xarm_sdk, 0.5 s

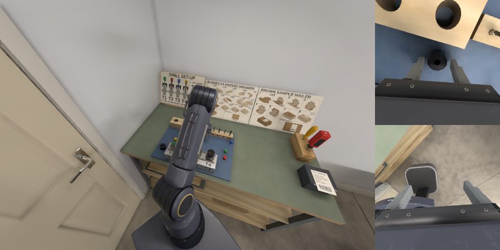R 391 -278 1197, 0 0 -100, 0 -100 0, 110. L 450 471 895, 0 0 -100, 72 -69 0, 55. Base. Head 54 45. Camera 21 66 1597, 42 57 -71, 80 -59 0
right.set_servo_cartesian([391.2, -278.4, 1196.6, -180.0, 0.1, 0.0])
right.set_gripper_position(850)
left.set_servo_cartesian([449.8, 471.2, 895.2, -179.9, 0.0, 46.2])
left.set_gripper_position(429)
base.move(0.0, 0.0, 0.0)
head.move(53.5, 44.9)

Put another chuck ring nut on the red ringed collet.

right.set_servo_cartesian([391.1, -278.4, 1196.6, -179.9, 0.1, 0.0])
left.set_servo_cartesian([449.8, 471.3, 881.3, -180.0, 0.1, 46.2])
left.set_gripper_position(125)
head.move(53.4, 44.9)
